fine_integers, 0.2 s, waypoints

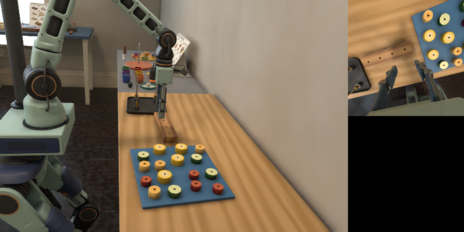R 442 60 133, 0 0 -100, -1 -100 0, 60. Base. Camera 278 -940 578, 20 89 -42, 98 -17 9
44170,6018,13301,-31382,81,-25,5997,0,0,0

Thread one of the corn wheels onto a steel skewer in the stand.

43167,-5659,8046,-31422,-11,-4,5998,8,51,3
